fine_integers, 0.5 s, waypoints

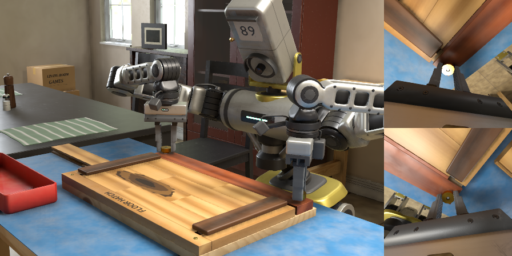R 339 -129 915, 0 0 -100, 67 -74 0, 27. L 368 313 916, 0 0 -100, -90 -44 0, 27. Base. Camera 1226 860 1287, -69 -69 -23, -71 70 1
33904,-12906,91509,29307,11254,-7,2697,36839,31326,91554,26653,-16608,-41,2696,0,0,0

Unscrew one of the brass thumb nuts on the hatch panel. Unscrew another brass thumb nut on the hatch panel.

33906,-12815,91485,29330,11213,7,4197,36852,31427,91518,26633,-16641,-40,4196,-21,0,2
